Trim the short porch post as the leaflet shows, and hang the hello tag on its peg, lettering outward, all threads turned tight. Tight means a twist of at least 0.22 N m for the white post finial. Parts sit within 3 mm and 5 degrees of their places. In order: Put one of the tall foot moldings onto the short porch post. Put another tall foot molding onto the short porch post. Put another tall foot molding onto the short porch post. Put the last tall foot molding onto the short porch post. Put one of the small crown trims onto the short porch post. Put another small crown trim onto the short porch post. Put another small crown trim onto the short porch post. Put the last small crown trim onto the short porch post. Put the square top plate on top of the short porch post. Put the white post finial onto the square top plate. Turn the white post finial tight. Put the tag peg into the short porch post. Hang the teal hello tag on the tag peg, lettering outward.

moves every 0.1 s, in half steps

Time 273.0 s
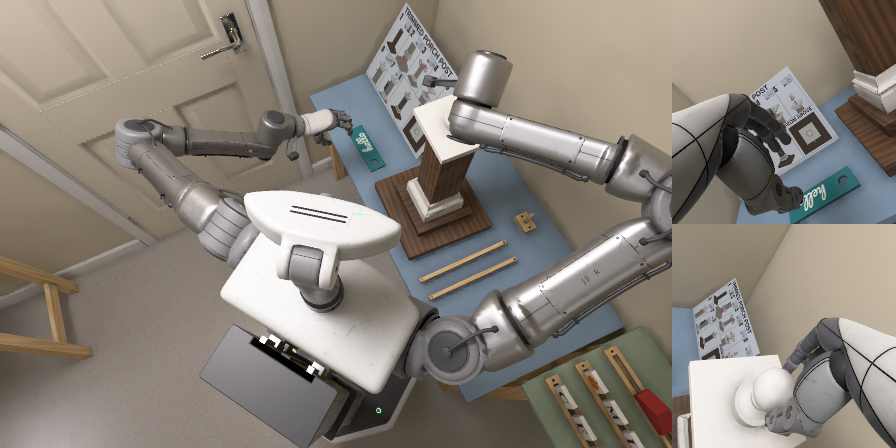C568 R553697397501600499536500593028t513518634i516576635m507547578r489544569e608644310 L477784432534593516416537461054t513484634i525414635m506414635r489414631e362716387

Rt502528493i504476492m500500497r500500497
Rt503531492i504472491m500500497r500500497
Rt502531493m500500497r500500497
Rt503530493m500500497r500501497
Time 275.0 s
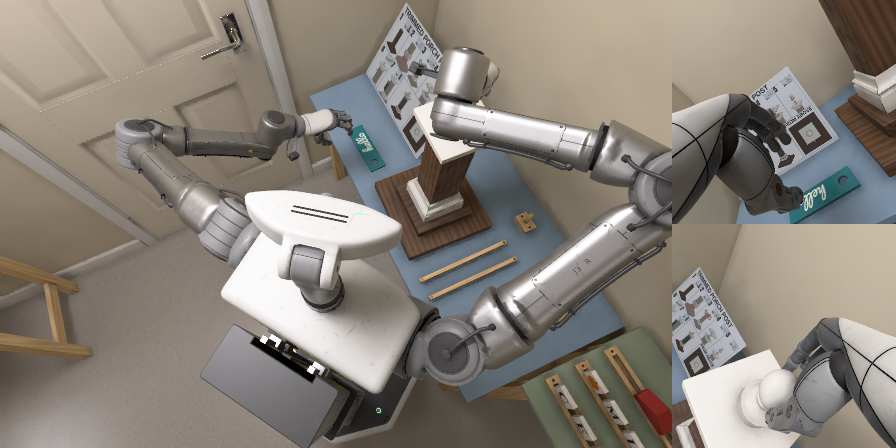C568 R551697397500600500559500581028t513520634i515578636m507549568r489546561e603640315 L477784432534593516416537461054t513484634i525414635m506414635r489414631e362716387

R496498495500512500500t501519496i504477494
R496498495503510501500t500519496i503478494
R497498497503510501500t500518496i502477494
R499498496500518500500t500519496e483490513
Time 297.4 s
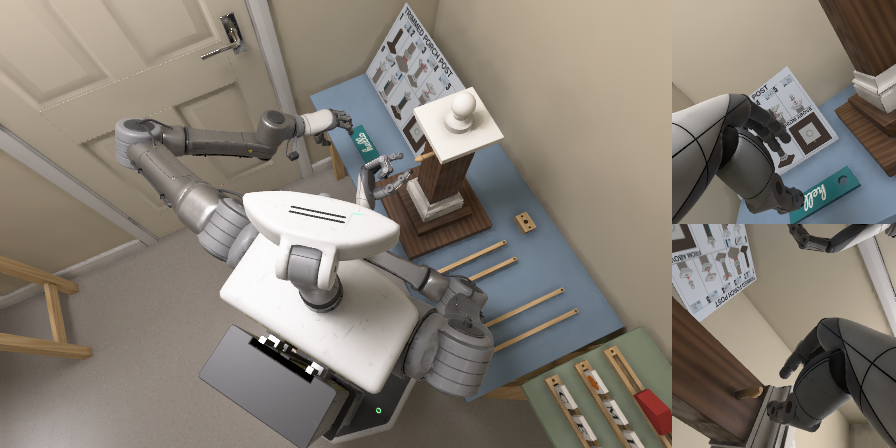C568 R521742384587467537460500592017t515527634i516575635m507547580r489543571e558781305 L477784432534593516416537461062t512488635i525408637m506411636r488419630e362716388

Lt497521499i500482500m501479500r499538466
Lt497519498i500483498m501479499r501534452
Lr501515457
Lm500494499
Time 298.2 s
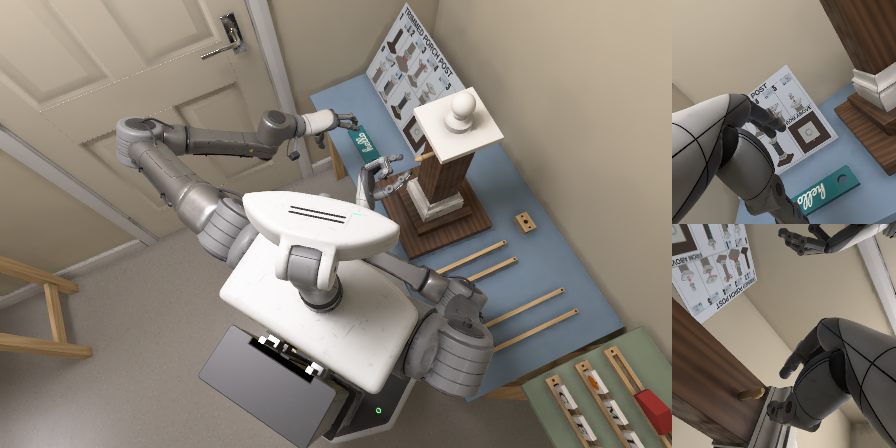C568 R521744383588470537461500592017t515527634i516575635m507547580r489543571e557781305 L477785433533593515415536461099t509506633i525391635m507390635r489457571e363716388

R506552475493504526500e481518466 L525540523495500510500t502489500i500509500m500510500
R511574466490506538500e476528447 L538560535493498515500t502490500i500509500m500511500
R519588459489506545500e481530430 L548574544490498521500i500510500m500511500
R530590455489504547500e495526423 L555584550489498523500t501494500i500505500m500505500
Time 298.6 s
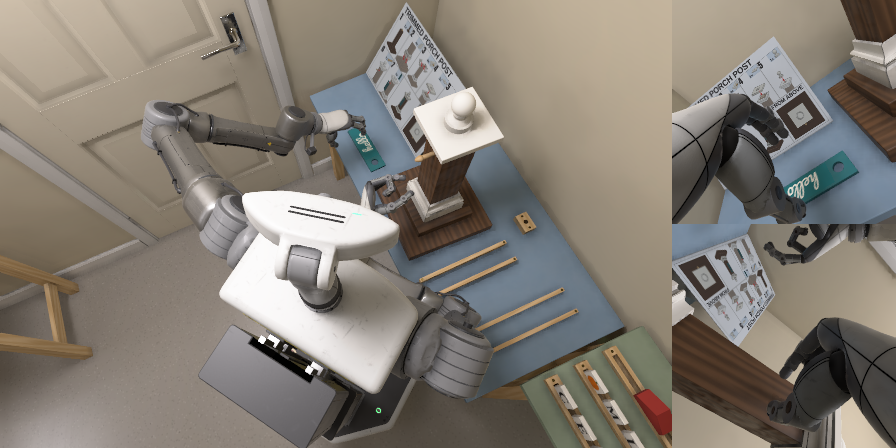C568 R524762376594498535465496593017t515527634i516575635m507547580r489543571e554786294 L485800441521597509412523458075t511495633i525404635m507403635r489457571e376717400

R543586454491504546500e515520418 L556588554490498525500i500505500m500505500
R553580453493504545500e529512417 L555590552490498525500t500494500r500500499
R562574454494502543500 L550578548491498522500t500499500i500501500m500501500r500499500
R571570455496500542500 L541562536494498519500i500501500m500501500r500499500
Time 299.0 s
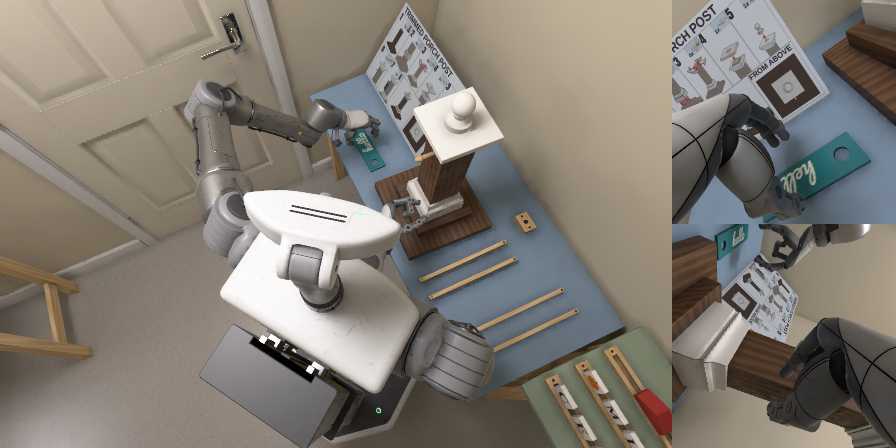C568 R534778368591526533468490594017t515527634i516575635m507547580r489543571e560789276 L495817451507600502410507456067t512490633i525406635m507406635r489457571e402717414

R579562454496500542500 L525538521499498513500r500500501
R585556454497498544500e581472406 L511514507r500501500
R590552454499498543500e593456406
R597546456499498545500 L499498498500500500500
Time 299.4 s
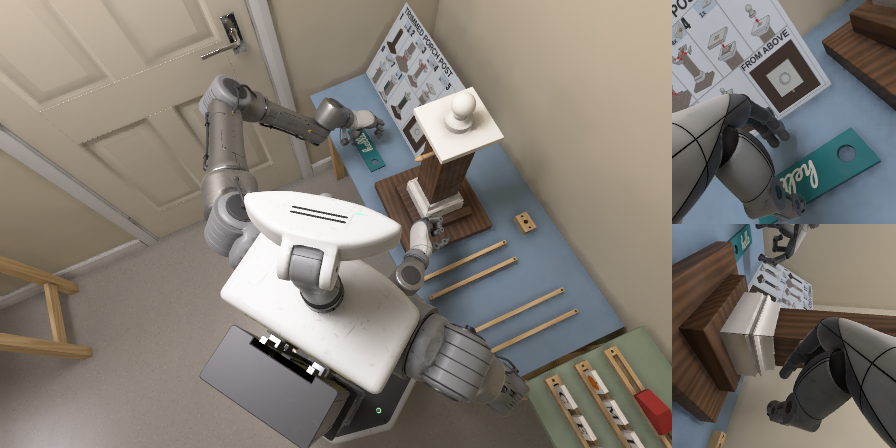C568 R554794357575557533472482594017t515527634i516575635m507547580r489543571e576783255 L498822454501600501410501456068t512491633i525407635m507407635r489457571e411717417

R601540456501496549500
R604534458502496551500
R602528458502496551500e593398411 L500498496
R595522463502494551500
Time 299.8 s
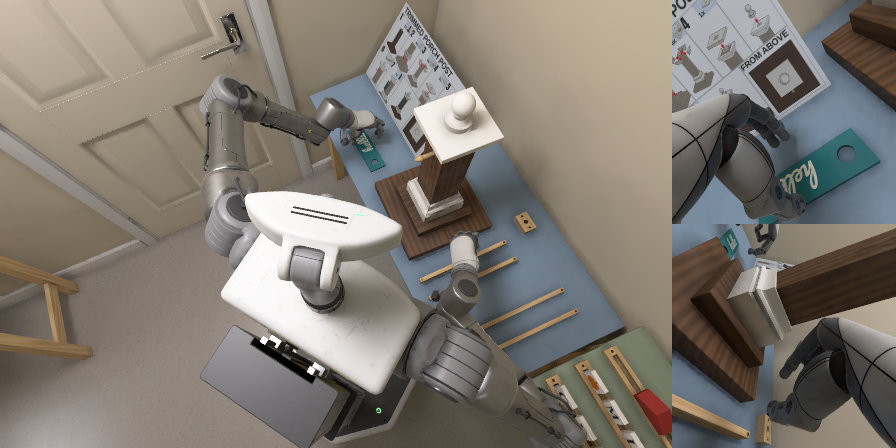C568 R574802349548580536478472593018t515527634i516575635m507547580r489543571e596765234 L498822454501600501410501456068t512491633i525407635m507407635r489457571e412717417

R586518468501494549500
R579514471500496547500
R573510473500496547500
R568508475499496545500
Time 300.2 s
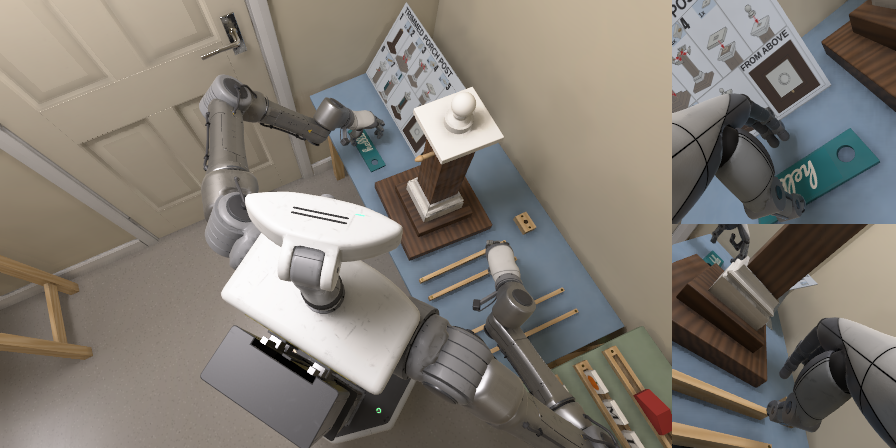C568 R589806343516592537486465593018t515527634i516575635m507547580r489543571e606746221 L498822454501600501410501456068t512491633i525407635m507407635r489457571e412717417

R558508479500496540500
R545504483501498532500
R528502490501498519500
R511500496501500508500
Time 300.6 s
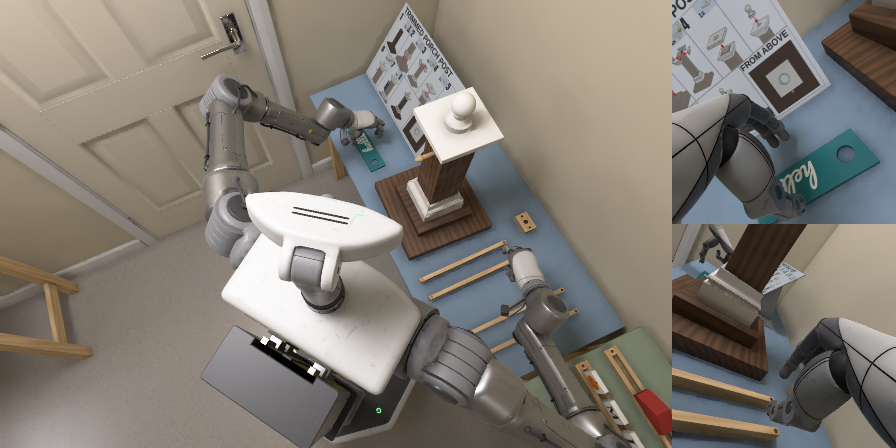C568 R597807340497593537491463593018t515527634i516575635m507547580r489543571e608739218 L498822454501600501410501456068t512491633i525407635m507407635r489457571e411717417

hold
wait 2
R497498499
hold
R496498500 L498498501
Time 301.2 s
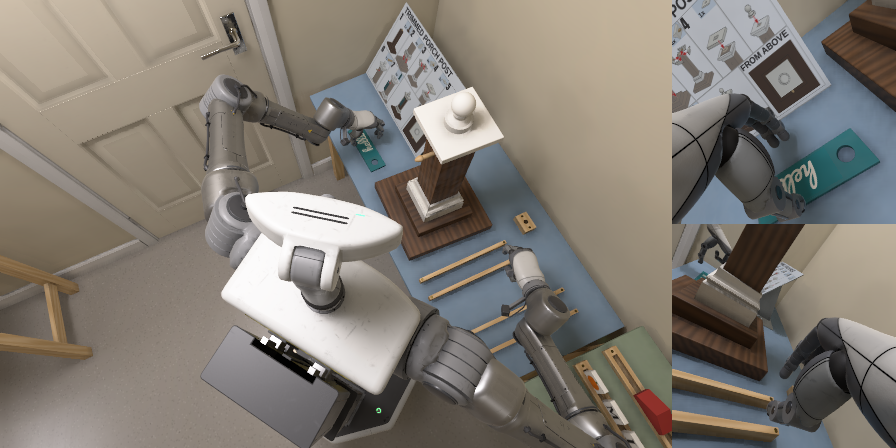C568 R597807340497593537492463592018t515527634i516575635m507547580r489543571e608739218 L498822454501600501410501456068t512491633i525407635m507407635r489457571e411717417

R494498500
hold
L497500499
hold
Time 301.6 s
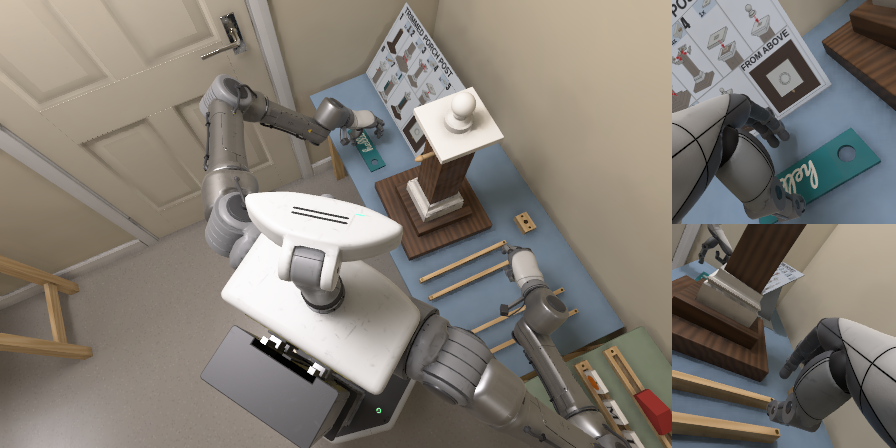C568 R596807340497593537492463592018t515527634i516575635m507547580r489543571e608739218 L498822454501600501410501456068t512491633i525407635m507407635r489457571e411717417

hold
L499506498
L499516498
L497530497
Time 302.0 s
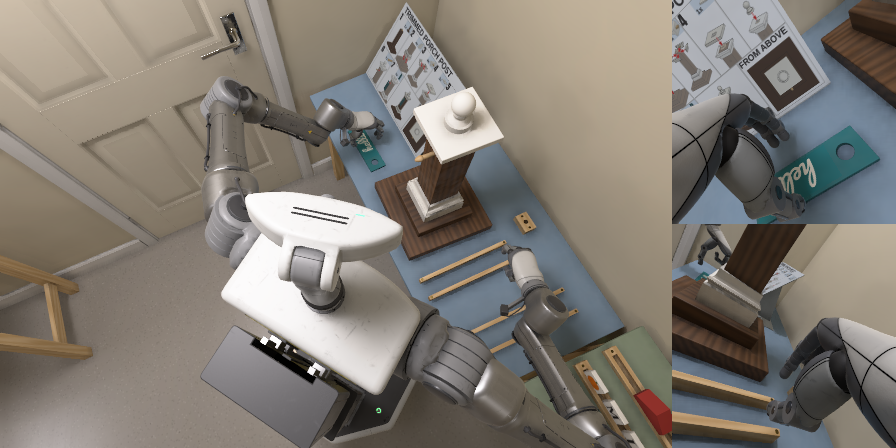C568 R596807340497593537492463592018t515527634i516575635m507547580r489543571e608739218 L498824454501600501410501456068t512491633i525407635m507407635r489457571e412719416

L497540499
L499542498
L499538498
L499526498
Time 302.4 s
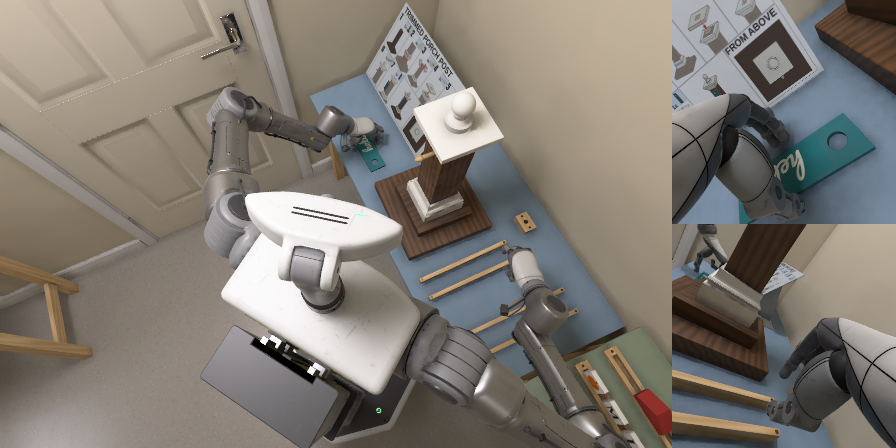C568 R596807340497593537492463593018t515527634i516575635m507547580r489543571e608739218 L498833454501600500410501456068t512491633i525407635m507407635r489457571e413727414

R499498498 L497514499
L499506498
hold
hold
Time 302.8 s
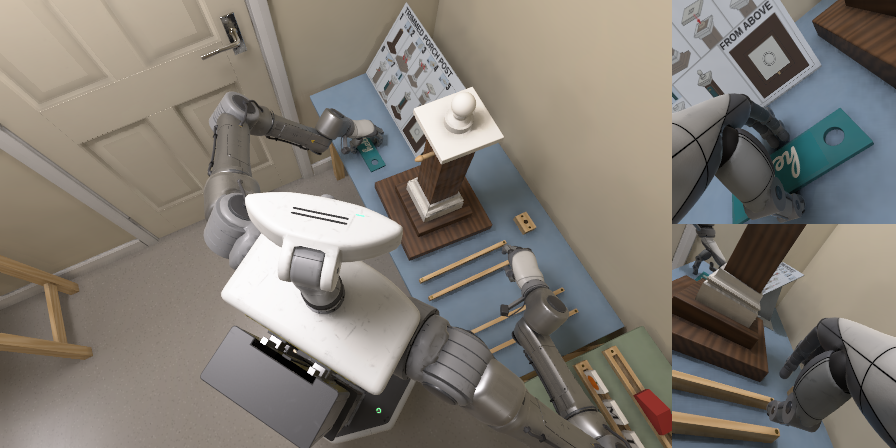C568 R596807340497593537492463592018t515527634i516575635m507547580r489543571e608739218 L498835454501600501410501456068t512492633i525407635m507407635r489457571e414729414

Lt500500501
L497504499
L497506499t501495500i500503500m500503500
L497508499t501492500i500507500m500507500
Lt502489500i500510500m500510500
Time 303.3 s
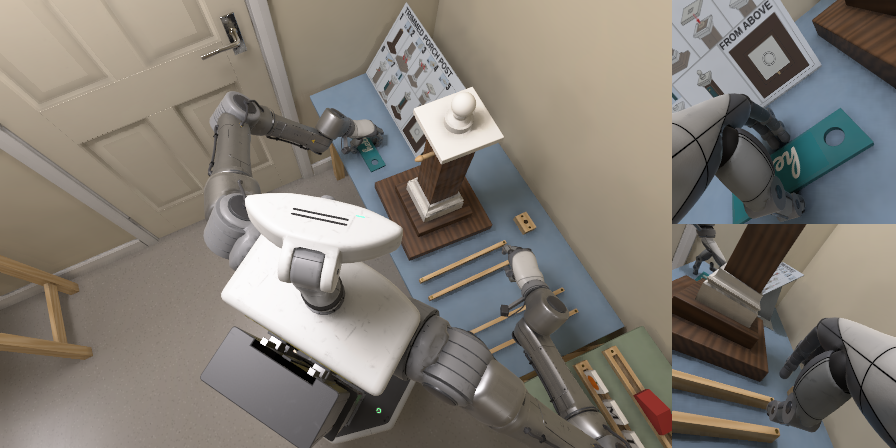C568 R597807340497593537492463592018t515527634i516575635m507547580r489543571e608739218 L498835454501600501410501456066t512491634i525409635m507409635r489457571e414729414

L497506499t502488500i500512500m500511500
Lt502488500i500505500m500505500
L497506499t500499500i500505500m500499500
Lt500496500i500501500m500501500
Lt500493500i500503500m500504500r500500497
Lt500492500
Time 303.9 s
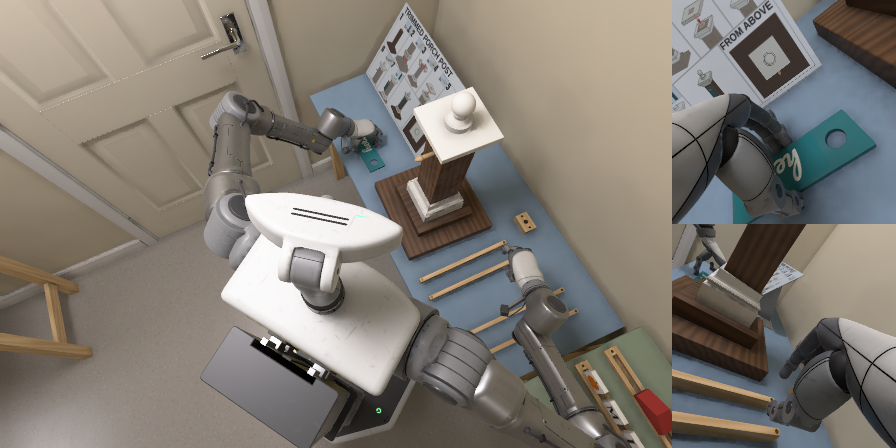C568 R597807340497593537492463592018t515527634i516575635m507547580r489543571e608739218 L498835454501600501410501456056t512489634i526417636m507417635r489457571e414729414

Lm500504499r500500497
Lt501492499i500504499r500500497
L497504499
Lt501492500r500500497
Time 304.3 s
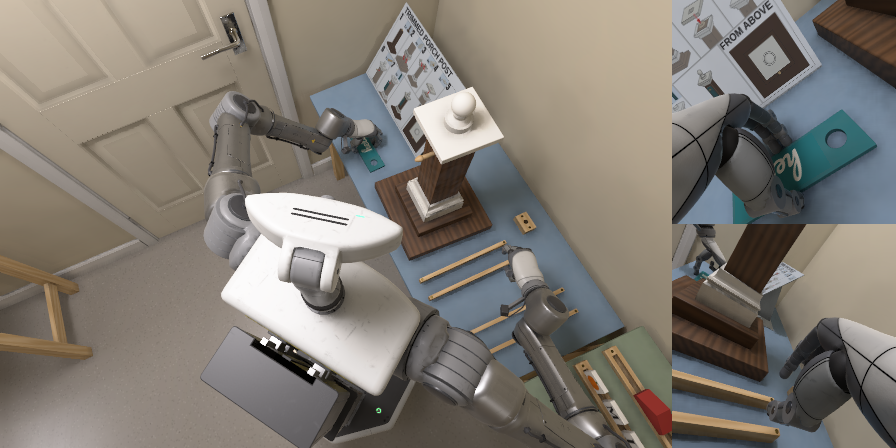C568 R597807340497593537492463592018t515527634i516575635m507547580r489543571e608739218 L498835454501600501410501456054t512488634i526418635m507418635r489457566e414729414

L497504497499496498500
L492504496500488500500t501491500r500499498
L489504493502480499500
L486504490501470497500
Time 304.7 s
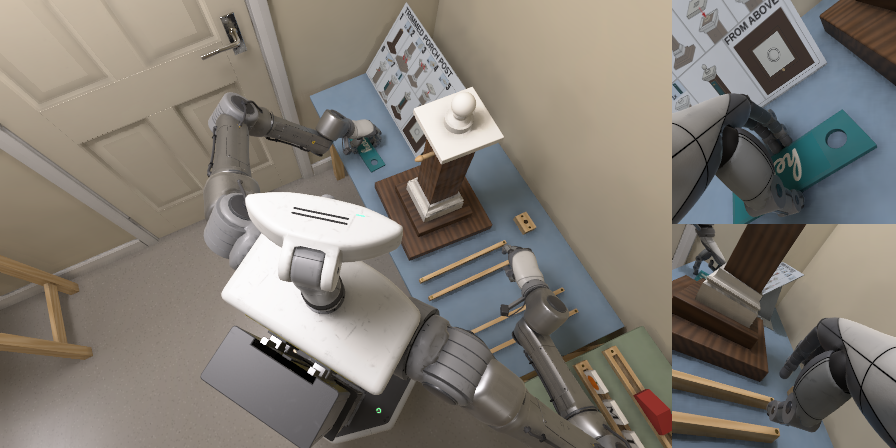C568 R597807340497593537492463592018t515527634i516575635m507547580r489543571e608739218 L497835454500600501414501449054t512487634i526417635m507417635r489456564e412730413

L483504489499464498500t501493500r500498499
L483504489500462500500
L484504491502460499500
L482504492502460499500
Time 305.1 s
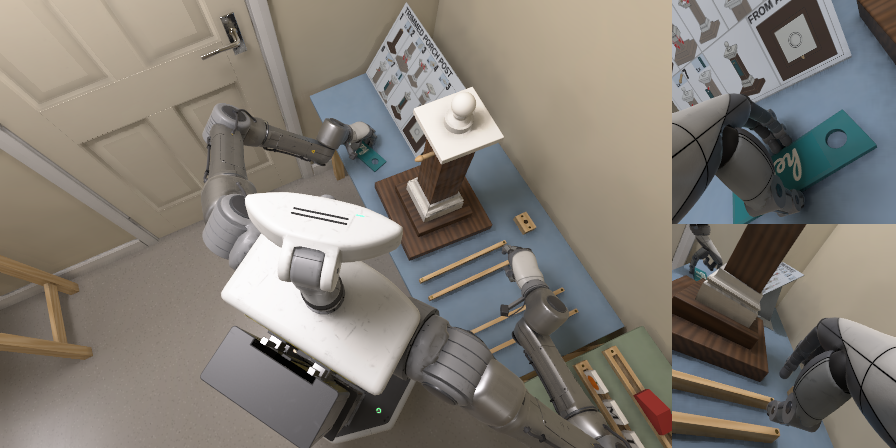C568 R596807340497593537492463592018t515527634i516575635m507547580r489543571e608739218 L495835452500600500428500430054t512487634i526417635m507417635r489454563e407736409

L481504490502460499500
L483504489502460499500e494524485
L483504489500460500500
L483504489500462500500
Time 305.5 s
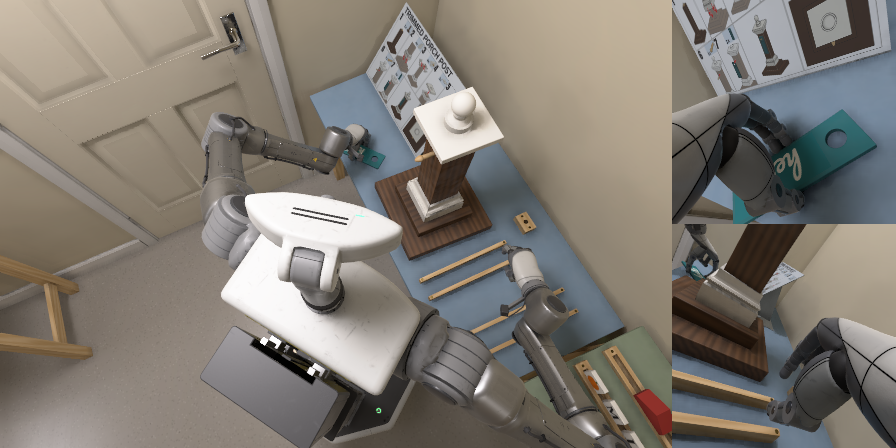C568 R596807340497593537492463592018t515527634i516575635m507547580r489543571e608739218 L491835451500600501454501411054t512487634i526417635m507417635r489454563e405740406

L483504489502462499500
L483504489502460499500
L483504489500460500500
L483504489500460500500e514520491
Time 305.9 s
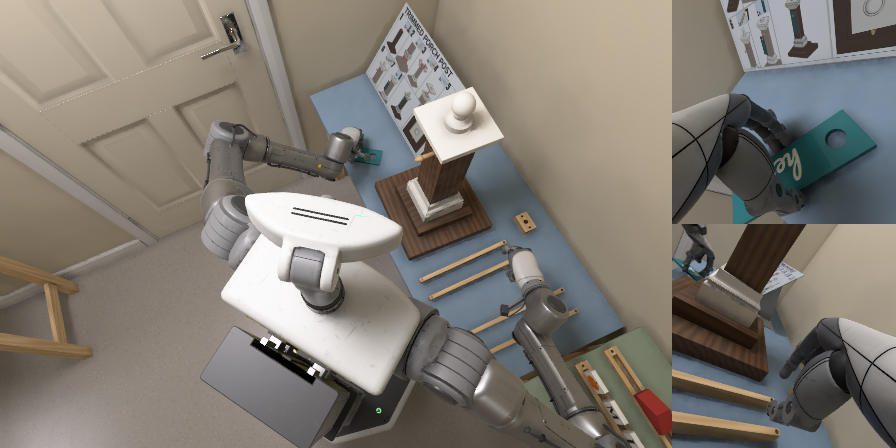C568 R596807340497593537492463592018t515527634i516575635m507547580r489543571e608739218 L488835449501600500481500402054t512487634i526417635m507417635r489454563e405745403

L483504489503460501500e516520492
L483504489501460502500e516522492
L483504489501462502500e516524490
L484504491501462502500e517522489
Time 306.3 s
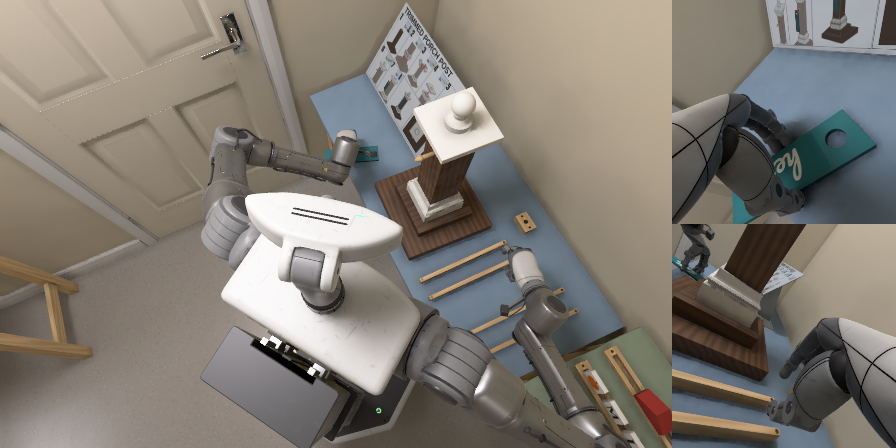C568 R597807340497593537492463592018t515527634i516575635m507547580r489543571e608739218 L485835448500600501509501400054t512487634i526417635m507417635r489454563e408748402

L484504491500462500500e517522489
L486504490500464500500e518520491
L486504490501470502500
L488504491501476502500
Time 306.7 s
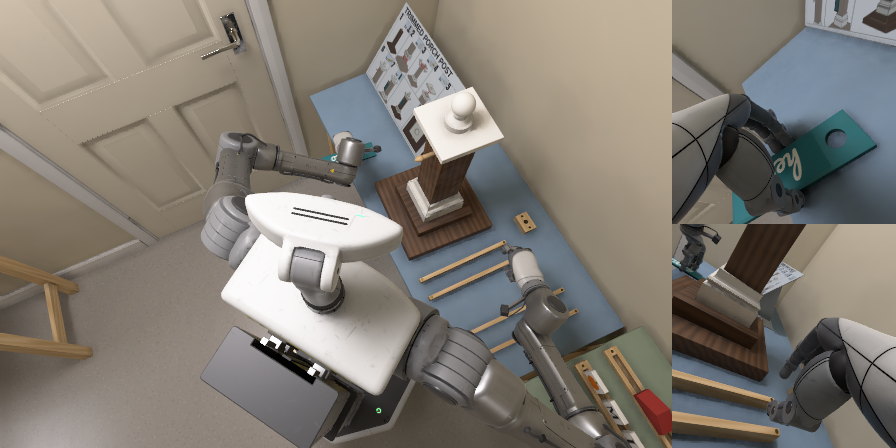C568 R597807340497593537492463592018t515527634i516575635m507547580r489543571e608739218 L482835446500600500534500406054t512487634i526417635m507417635r489454563e410752400

L491504493501484502500t501496500i499502500m500502500
L494504496t500499500i500501500m500501500
Lt500501500i500499500m500499500
Lt500501500
Lt500502500i500499500m500499500
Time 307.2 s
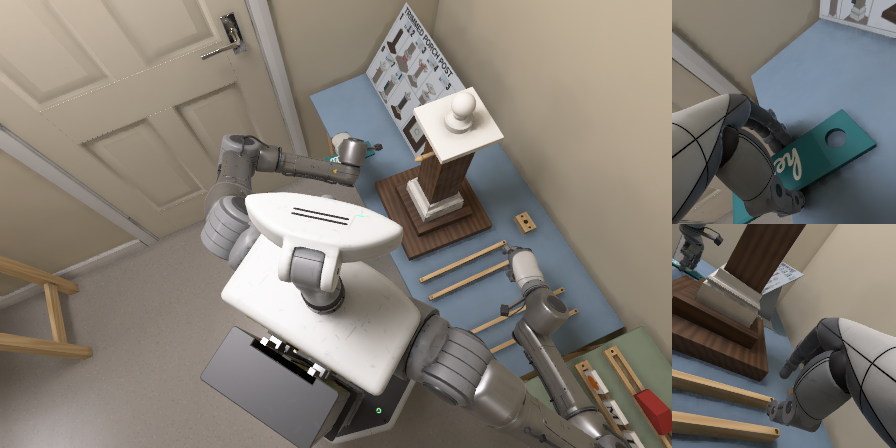C568 R597807340497593537492463592018t515527634i516575635m507547580r489543571e608739218 L481835446500600501541501409056t512488634i526415635m507416635r489454563e411753399

Li500499500m500499500
Lt499506500i500495500m500495500
Lt499508500i500490500m500490500r500501504
Lt499509500i500490500m499489500r500501505
Lt499508500i500496500m499491500r500501505
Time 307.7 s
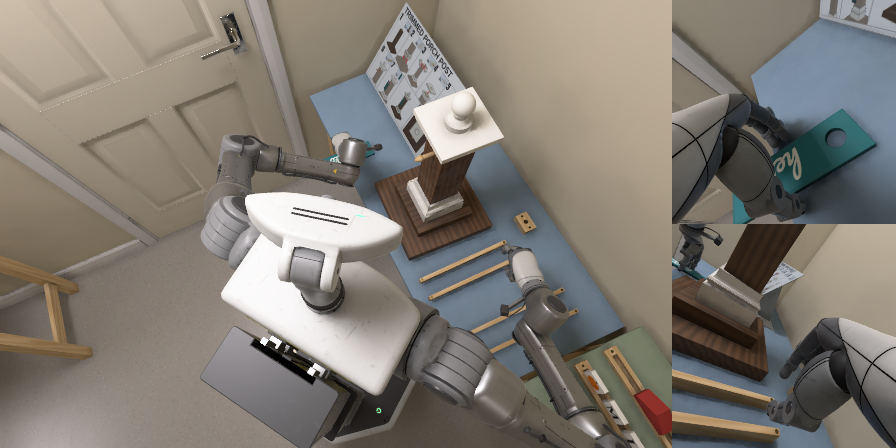C568 R597807340497593537492463592018t515527634i516575635m507547580r489543571e608739218 L481835446500600500541501409072t511493634i526405635m507406635r489455567e411753399

Lm499494500r500501504
Lt500501500m500498501r500501504
Lt500497500i499502500m500501500r500501502
Lt500492500i499504500m500504500r500500499
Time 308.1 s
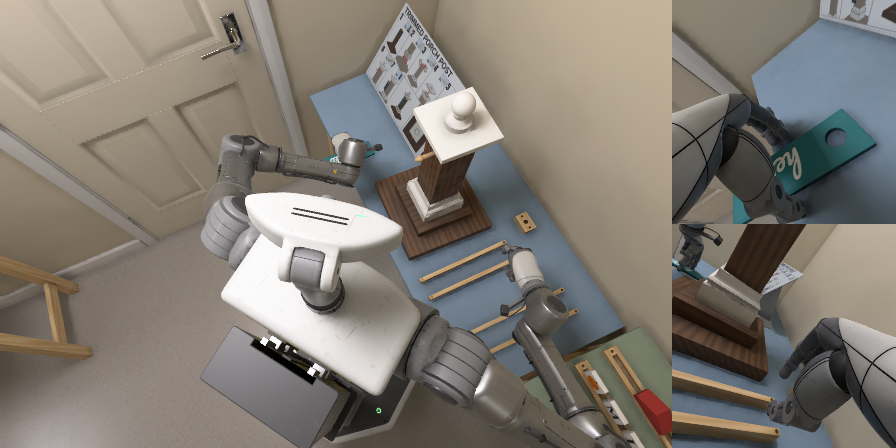C568 R597807340497593537492463592018t515527634i516575635m507547580r489543571e608739218 L481835446500600501541501409074t511495634i526406635m506403635r489456571e411753399

L497500499t500492500m500505500r500500497
L497492499t500492500r500500497
L492482496t500493500m500503500r500500497
L484470491500498500500t500502500i501497500m500499500r500500503
